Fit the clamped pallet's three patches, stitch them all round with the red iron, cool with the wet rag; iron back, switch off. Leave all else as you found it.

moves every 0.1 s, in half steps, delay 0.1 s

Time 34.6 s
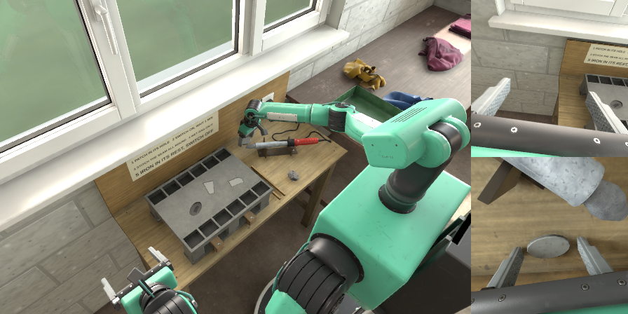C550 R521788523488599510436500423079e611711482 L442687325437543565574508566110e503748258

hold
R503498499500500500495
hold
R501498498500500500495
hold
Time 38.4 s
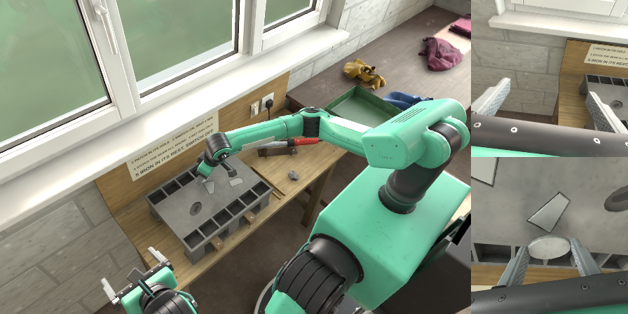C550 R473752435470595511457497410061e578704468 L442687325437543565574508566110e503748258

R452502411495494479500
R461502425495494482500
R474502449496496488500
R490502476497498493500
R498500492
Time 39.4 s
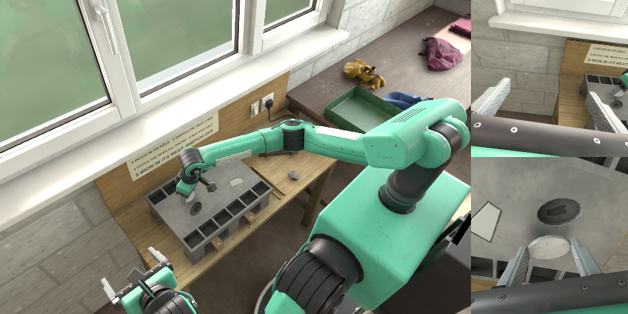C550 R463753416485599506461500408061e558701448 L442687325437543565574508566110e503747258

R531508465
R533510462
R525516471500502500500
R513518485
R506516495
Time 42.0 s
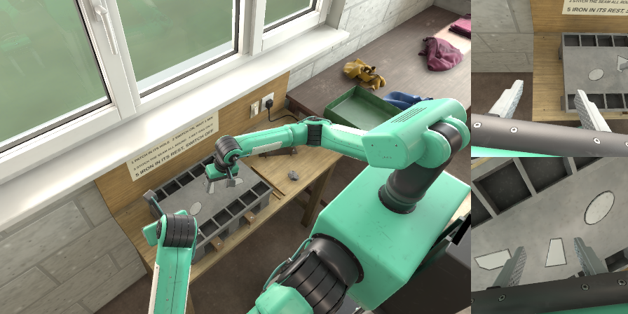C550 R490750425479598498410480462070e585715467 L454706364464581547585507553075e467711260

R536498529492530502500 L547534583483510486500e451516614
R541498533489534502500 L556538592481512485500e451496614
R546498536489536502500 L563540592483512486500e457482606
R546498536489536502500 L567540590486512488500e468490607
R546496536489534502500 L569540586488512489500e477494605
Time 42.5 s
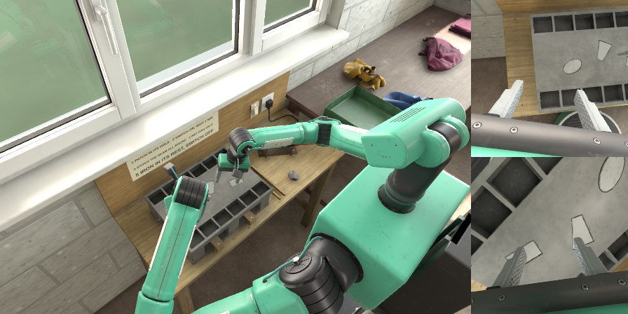C550 R499750433476597496404476489070e594719471 L466716384478590537589504545075e457711284

R547498537487536501500 L572542586488512489500e484494605
R549498538486536503500 L576542583490512490500e492496604
R549500538486536503500 L577540579493510493500e505514603
R551498539486536503500 L582540578495510494500
R549498541486534503500 L582538575496510495500
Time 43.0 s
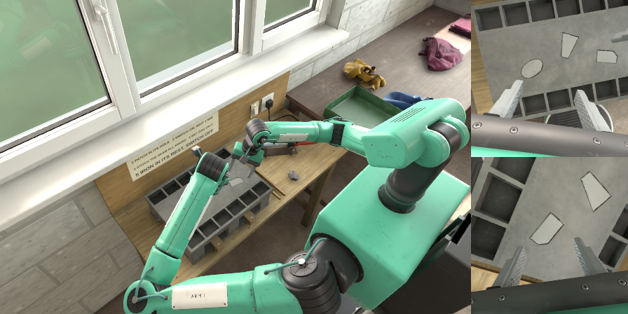C550 R513750444472596491407475527070e614725475 L487728409489595530594500535075e455713317

R551502542488534504500 L583536574498510496500
R554504544488536504500 L584538572499510497500
R557504544486534503500e575514500 L586538569501510498500
R558506547485534504500 L590538566501508498500
R561508549485534504500 L590536566501508498500
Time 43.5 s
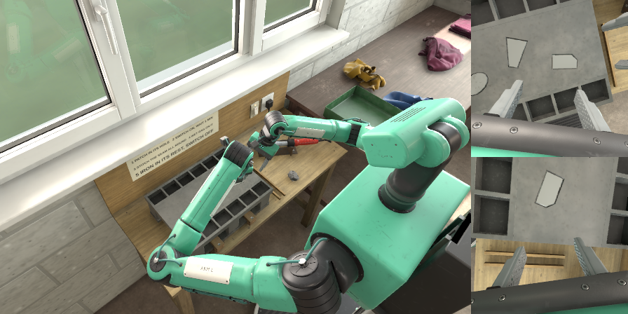C550 R526751456465593489421478558070e634728476 L509739428494596529596498527075e464720340

R563508553485536504500 L591536565503508499500
R567508555484534506500 L591534562504508501500
R568508556484534509500 L590534559506508502500
R574510558484532509500 L592536560506508502500
R576510562484532509500 L591538558506508502500
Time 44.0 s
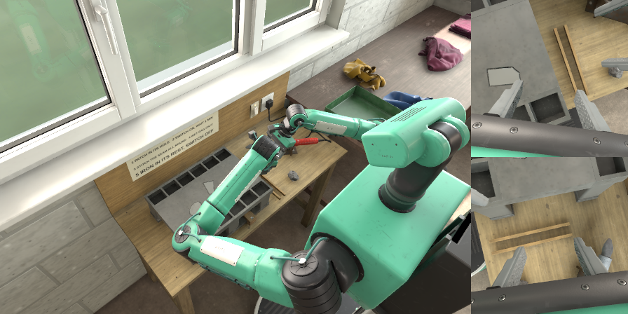C550 R544754472456589487445484582070e660726475 L532749445495595532598498520075e479725360

R579510566485530511500 L593542556506508502500
R580510567485528511500 L591544555508508503500
R580510567487526513500 L589548554508506503500e573522545
R580510567487524513500 L589550551509506501500
R580510567487522515500e577458473 L590552549509506501500
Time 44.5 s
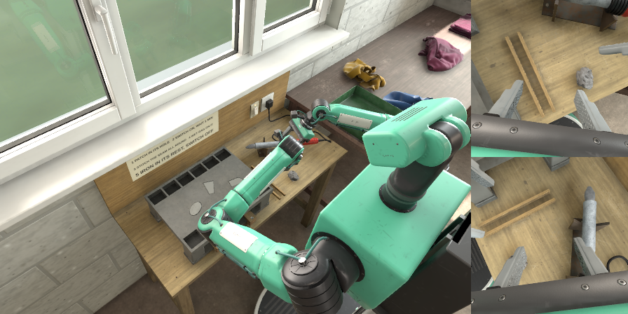C550 R566758490444582488468492594070e686715469 L556761460496593537599499513075e497729373

R580510567487520515500 L584550548509506501500
R579510569487518515500 L571542541506506502500e556496536
R574508565490516515500 L551528528506504502500e532480534
R562508552492514512500 L527514514e513482521
R546506536494510508500 L508504503
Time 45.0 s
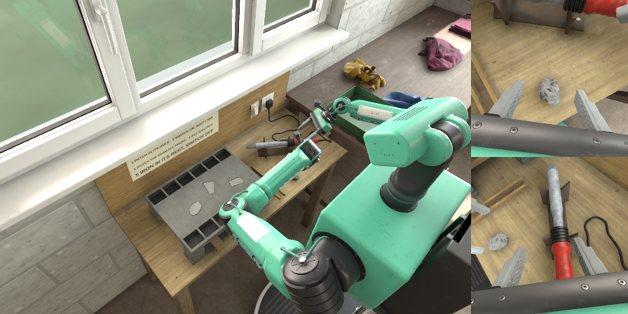C550 R586761507432572490484499599070e701704463 L573771470495591542600501509075e509728382

R524500519497506505500
hold
hold
hold
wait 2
R499498494 L498496496
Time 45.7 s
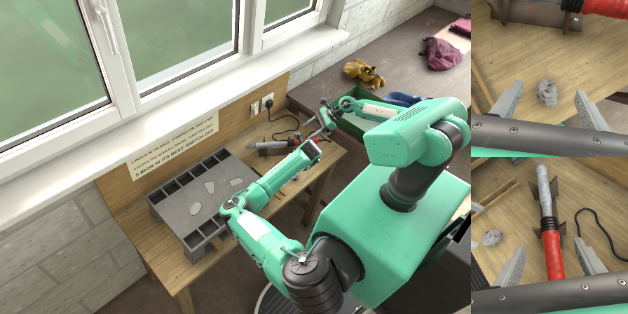C550 R589761510430571491487500599070e702703462 L573771470496591542600500509075e509728382

L499496494
hold
hold
hold
R495512497 L501516498
R489528498 L504536498
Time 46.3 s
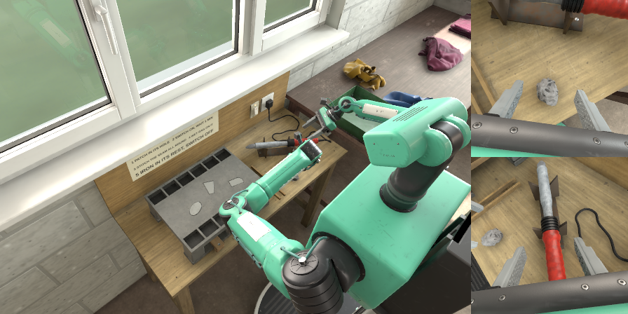C550 R589762510430571491487500599070e702704462 L572771469496591542600500509075e509728381

R482548498 L504554498
R481560496 L502558497
R483562496 L499550497
R488554497 L499534497500500500460
R494536498 L501514498500500500460
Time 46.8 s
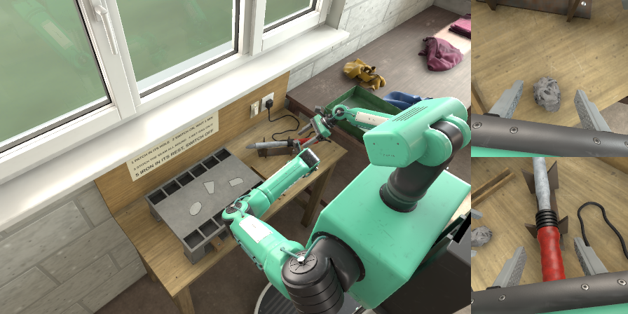C550 R584776510430571490487500599070e696716461 L573785469496591542600500509074e511733379

R499522497 L502504497500500500460
R501508498 L499498497500500500460
L499498497500500500490
R499498497 L499498497500500500495
R499498497500500500460 L499500497
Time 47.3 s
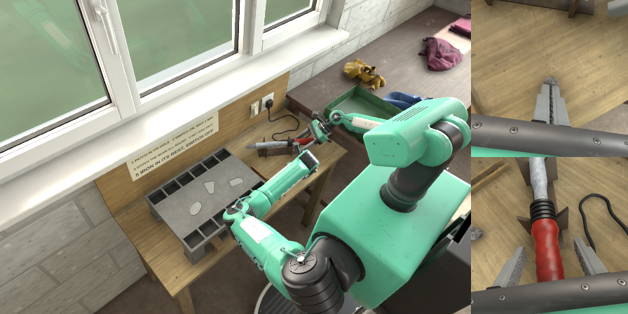C550 R584781509430571491487500599070e695718460 L573786469496591542600500509015e512733379

R499498497500500500460
R499496497500500500460
R499496497502500501460
R500496500502500501490
R500496500500500500490
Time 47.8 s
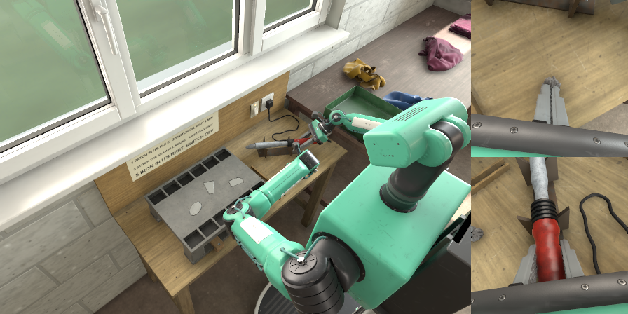C550 R584781509430571491487500599032e695718460 L573786469496591542600500509000e512733379

R500496500500500500490
hold
hold
hold
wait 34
R499486497 L499478497
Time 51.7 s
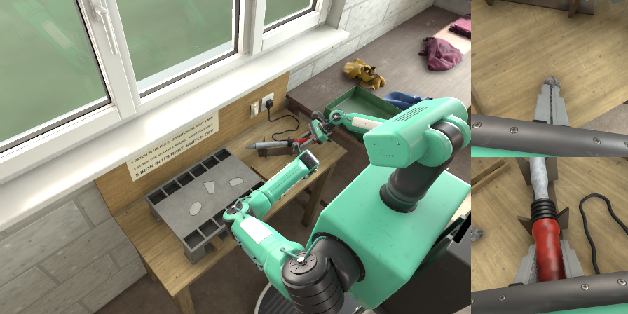C550 R584780509430571491486500599031e695718460 L573786469496591542600500509000e512733379

R499474497 L496454495
R499464497 L485428487501502498500
R499458497 L466412475502502497500
R498452496 L448412462501502496500
R497442493501500506500 L435420453499502497500
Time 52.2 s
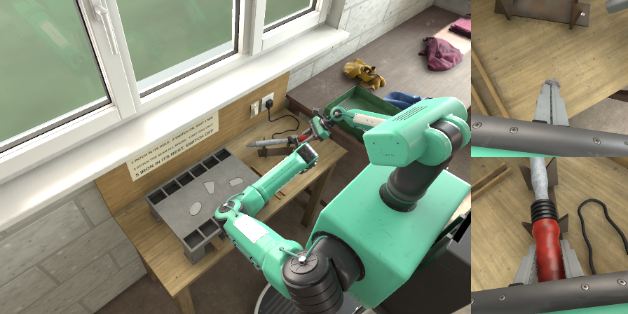C550 R584774509432572491487500599031e696714462 L569770466498590543600499508000e505729379

R490428483508504496500 L428428449
R481418470516506484500 L428432446500502500500
R473418455522506479500 L423434445
R467424446522504481500 L422434444499502502500
R460426439520504485500 L423438445498502503500
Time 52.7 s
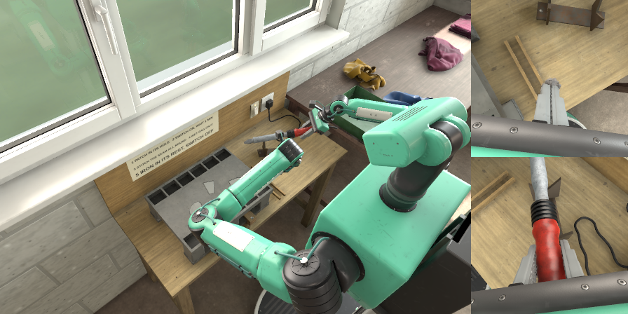C550 R579755502445584507491486599031e697701467 L548750451499591543600498506000e482721367

R456424433518504488500 L423440443
R451424430516504494500 L421442441499500504500
R449426426512502496500 L419444442499502504500
R445430421507498500500 L420446440498502506500
R438438417504496501500 L418446439
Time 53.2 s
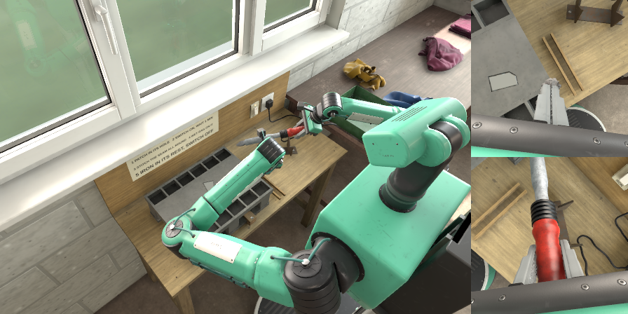C550 R566736484456588520492474596031e681711474 L527736437496591542600502505000e466713352

R435452414501492498500e378554523 L420448440498500503500
R431460409499488497500e360550521 L418448439499502502500
R429470405495486497500e364534514 L420448440
R430474404492484497500e373504515 L420446440503502499500
R428478403488482499500e385472523 L420446440504502498500
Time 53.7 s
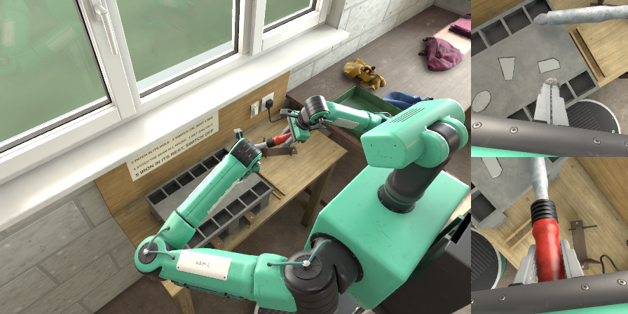C550 R550728464461591516483476596031e654721479 L508723423495591541600504504000e456706336

R428482403484482499500e393462522 L424452441502504497500
R429484405478482500500e398462511 L441460455501504496500
R431486409476482500500e403478497 L458470469503502495500
R446490427477484501500e422496486 L478484483
R463492448482488502500e445506482
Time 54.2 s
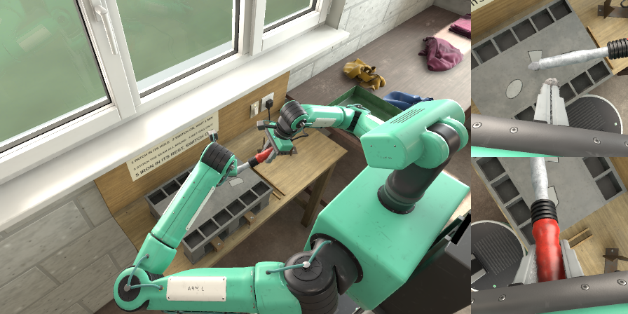C550 R532725439467594495466493594031e626714484 L492713411499590544600500502000e450699314

R480492472488494504500e471506485
hold
hold
hold
R501494498498502503500
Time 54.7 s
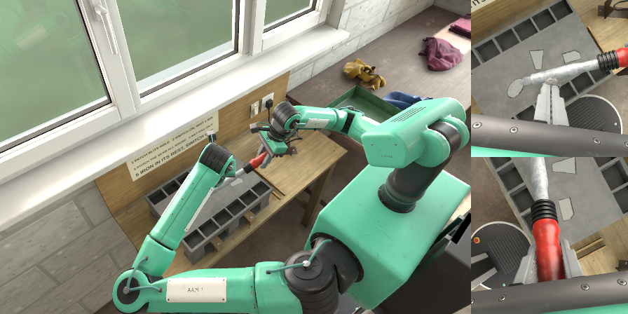C550 R528725434468594487462499592031e619715482 L492713411499590544600500502000e449699313

hold
L503498499
hold
hold
L503498499
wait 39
R500506500
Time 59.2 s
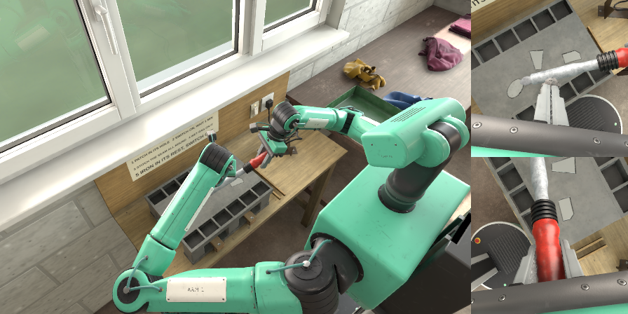C550 R528725434468594487463500593031e619715482 L492713411499590544600500502000e449699313

R499518502
R498526503499500502500
R499524502
R503520502
R506514502
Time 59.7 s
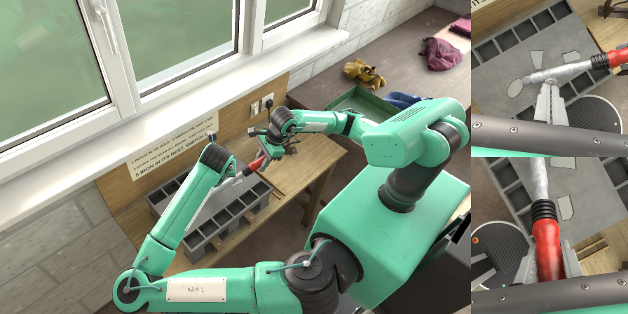C550 R527731435469594487463500593031e620718481 L492713411499590544600500502000e449699313

R507510500
R506506499
R506502499
hold
hold
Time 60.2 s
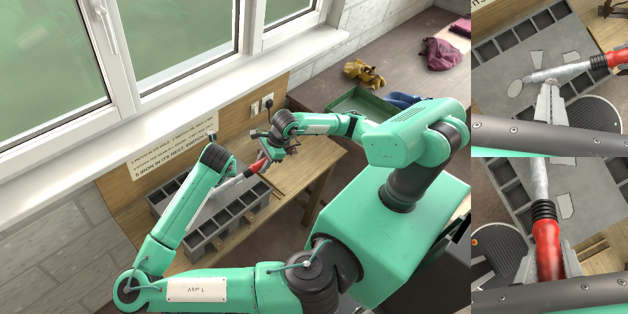C550 R528734435466593487463500593031e624720480 L492713411499590544600500502000e449699313

hold
hold
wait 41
R498486499
R494476498
R478478500
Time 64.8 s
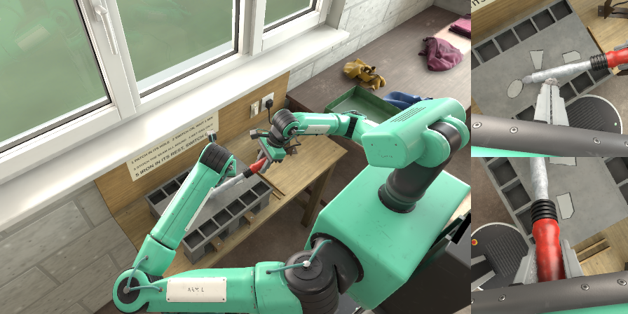C550 R528733435468594487463500593031e621718481 L492713411499590544600500502000e450699313

R468490500
R477500501
R496506502
R507506500
R510504500
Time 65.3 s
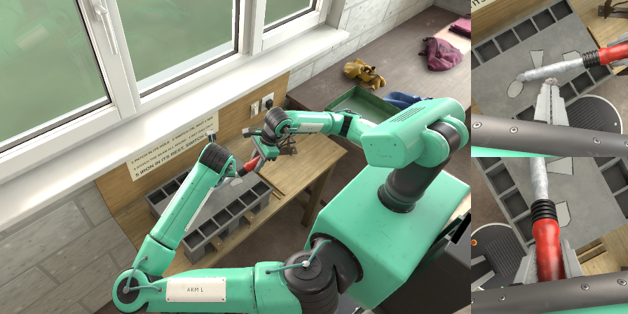C550 R523733436468594487463500593031e618718480 L491713411499590544600500502000e449699313

R506502499
hold
R501498498500500500500
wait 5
R501494498
R498486496
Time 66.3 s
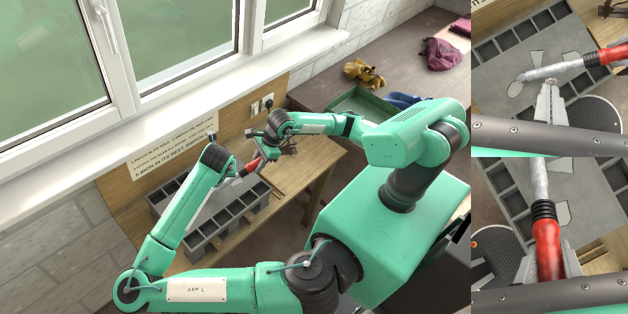C550 R524734436467593487463500593031e620719480 L492713411499590544600500502000e449699313

R493478493
R477480480
R467488470
R478500475
R497506491
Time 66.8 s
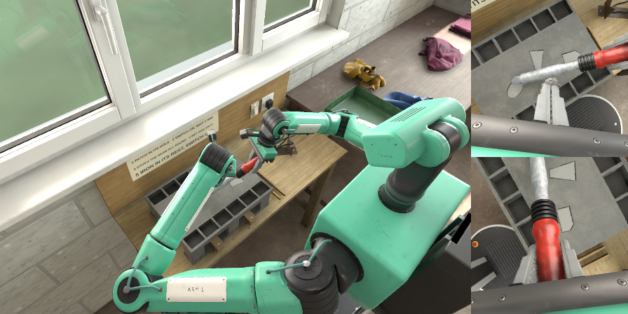C550 R519732432469594488463500593031e611718479 L492713411499590544600500502000e449699313

R510506500
R512504501
hold
R503498499500500500500
hold
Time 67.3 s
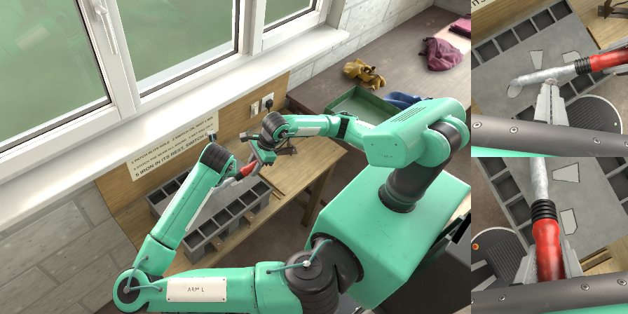C550 R520734431467593487463500593031e614719478 L492713411499590544600500502000e449699313

R501496498
R501488496
R497478491
R489480473
R485488458
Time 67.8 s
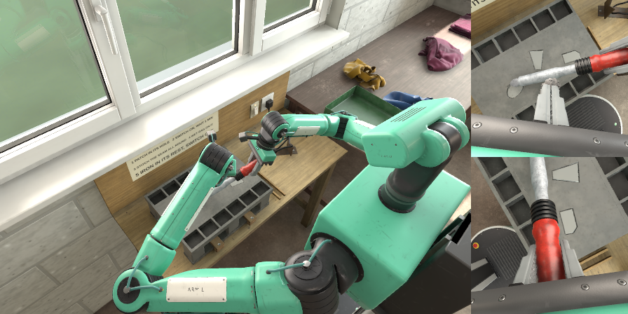C550 R519732430469594488463500593031e610718478 L492713411499590544600500502000e449699313

R494500467
R503506488
R510508500
R509506501
R507502500
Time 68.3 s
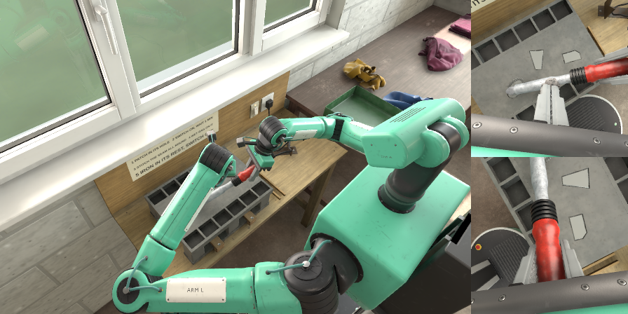C550 R518733425467594487463500593031e610720477 L492713411499590544600500502000e449699313

hold
R503496499
hold
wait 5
R502486497
R505478493
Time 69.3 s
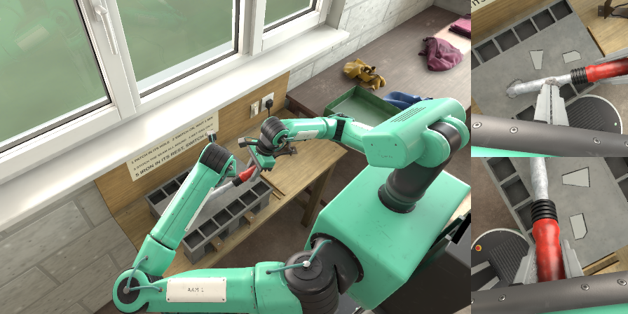C550 R519734425467593487463500593031e610720477 L492713411499590544600500502000e449699313

R511478481
R519488469
R519500476
R515508493
R509508501
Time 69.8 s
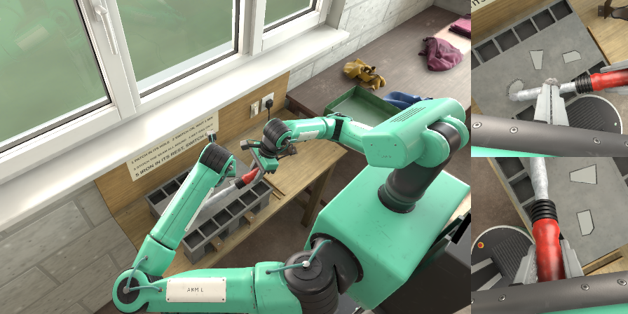C550 R522732421469594488463500593031e609720477 L492713411499590544600500502000e449699313

R506506502
hold
hold
hold
R502494501
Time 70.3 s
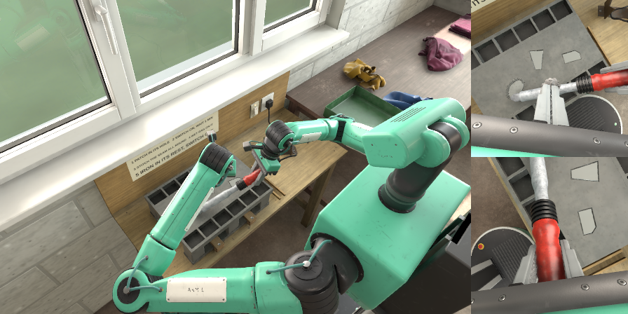C550 R522734421467593486463500593031e611721477 L492713411499590544600500502000e449699313

R502486501
R506478502
R518480510e509498501
R528490516e531504504
R529502515
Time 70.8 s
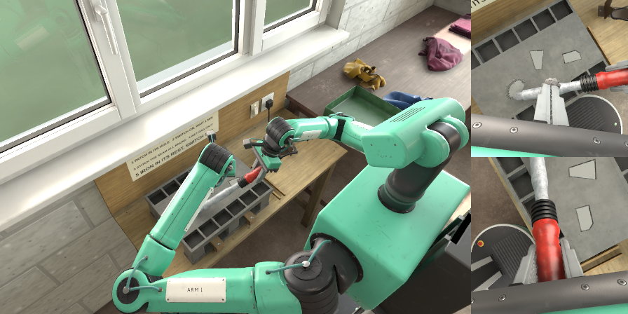C550 R524731423469594487463500593031e610720477 L491713411499590544600500502000e449699313

R517508507
R506508502
R503506499
hold
hold
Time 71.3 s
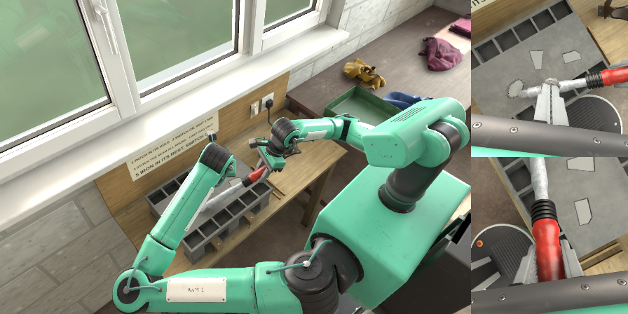C550 R527734425467593486463500593031e617721478 L492713411499590544600500502000e449699313

hold
R502496501
R501486503
R501478506
R505480518
R511488530
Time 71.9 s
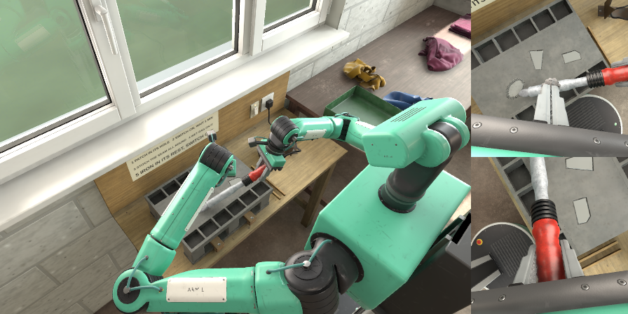C550 R527732426469594487463500593031e615720478 L492713411499590544600500502000e449699313

R514500526
R511508512
R506508502
R503504499
hold
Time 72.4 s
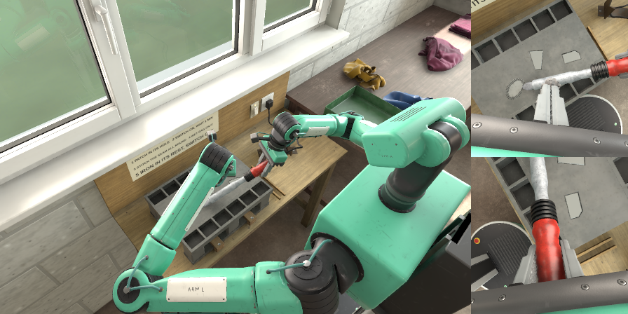C550 R529733431468594487463500593031e621720480 L492713411499590544600500502000e449699313

hold
R501498498
hold
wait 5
R503482507
R503470521
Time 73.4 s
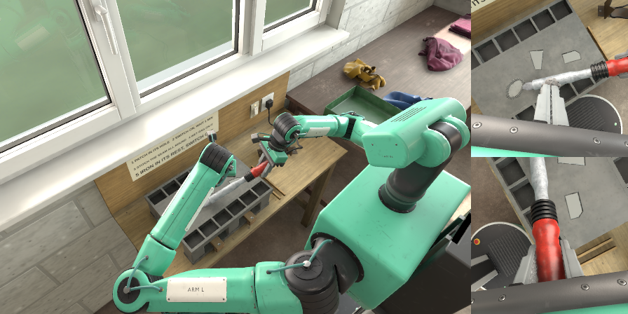C550 R529734431467593487463500593031e622720480 L492713411499590544600500502000e450699313

R509472554
R517488585
R524498603
R523500601
R517498582
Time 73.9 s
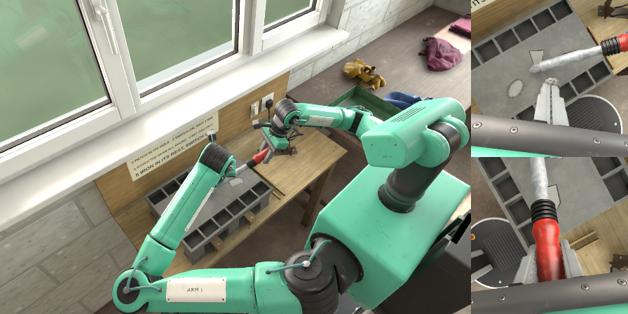C550 R533731450469594487462501593031e633714484 L492713411499590544600500502000e449699313

R512498557
R508502527
R508508510
R507508500
R507504497
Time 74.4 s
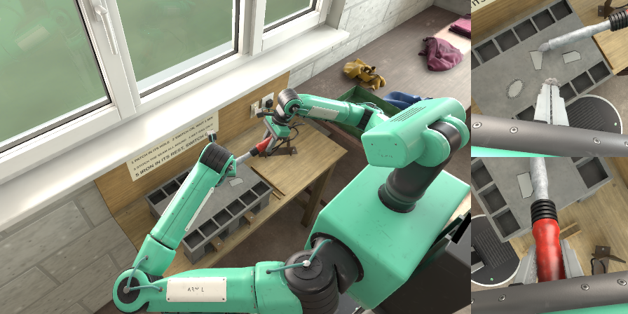C550 R535733461468594487463500593031e640714484 L492713411499590544600500502000e449699313

hold
hold
hold
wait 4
R498488496
R493478495
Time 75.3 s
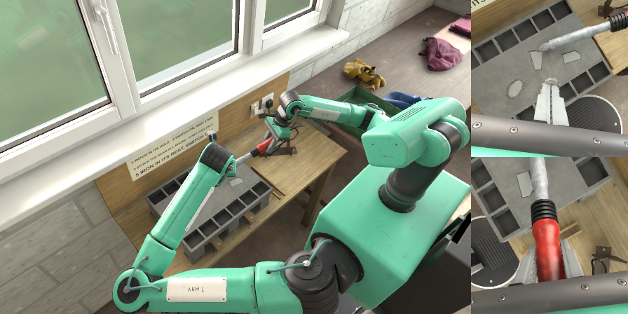C550 R536734461467594487463500593031e640714484 L492713411499590544600500502000e449699313

R478480493
R466488489
R475500490498500506500
R496506495
R508508498
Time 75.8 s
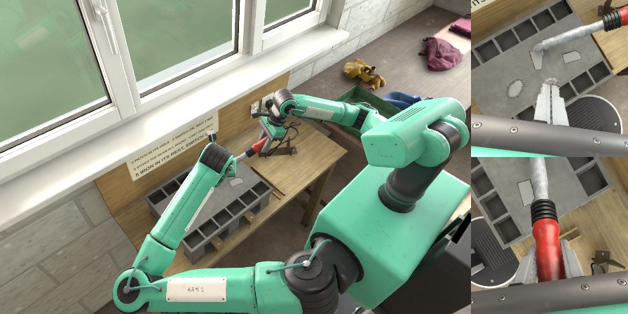C550 R531732459469594488463500593031e634714484 L491713411499590544600500502000e449699313

R508504498
R506500499
hold
hold
R501494498
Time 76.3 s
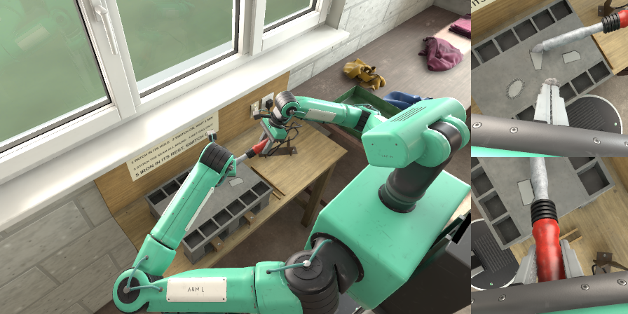C550 R532734459467593487463500593031e636715484 L492713411499590544600500502000e449699313

R501486496
R496478492
R487480479
R481490470
R491502477
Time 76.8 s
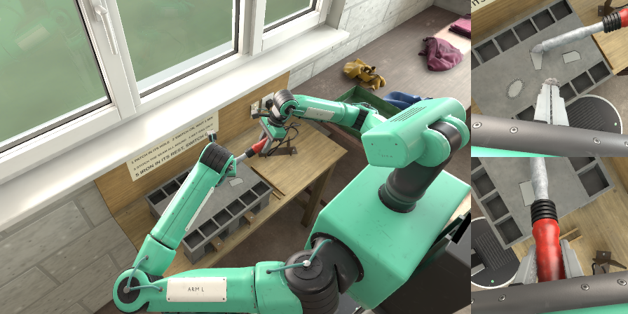C550 R530731457469594488463500593031e631714484 L492713411499590544600500502000e449699313

R503506492
R507506500
R507504500
hold
R503498499
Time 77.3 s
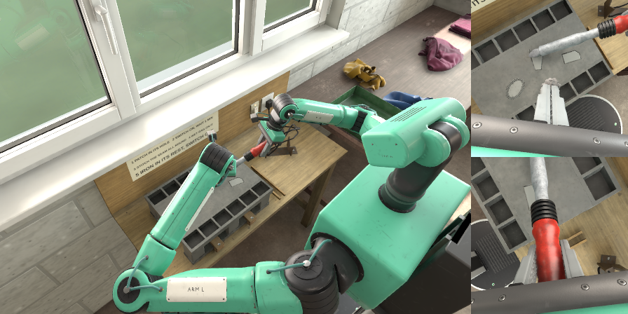C550 R530734455467593487463500593031e633715483 L492713411499590544600500502000e449699313

hold
hold
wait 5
R502486497
R504478491
R507480476
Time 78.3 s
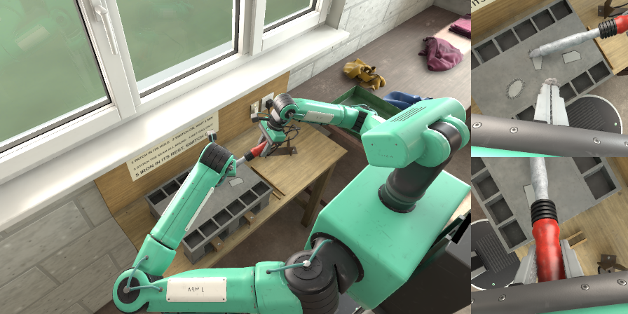C550 R530733455468594487463500593031e633715483 L492713411499590544600500502000e449699313

R510488464
R512500472
R511508488
R508508498
R507504500
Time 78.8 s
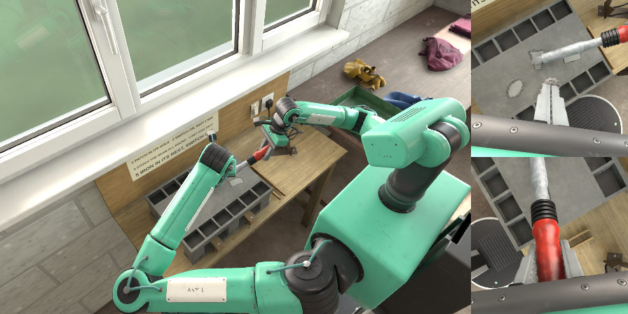C550 R532733450468594487463500593031e633715483 L492713411499590544600500502000e449699313

hold
R503498499500500500500
hold
R503496499
R502488497
R504478491
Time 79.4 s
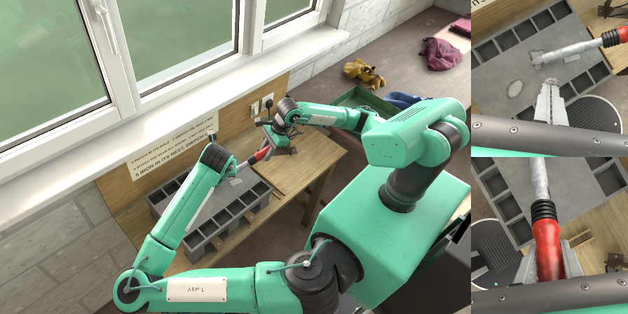C550 R533734450467593487463500593031e634716483 L492713411499590544600500502000e449699313

R508480474
R512488462
R515500471
R512508489
R507508500
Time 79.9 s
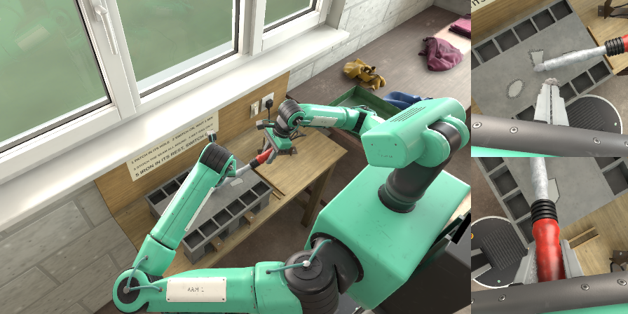C550 R535732445469594487463500593031e634716483 L492713411499590544600500502000e449699313

R504506501
hold
hold
R503496499
hold
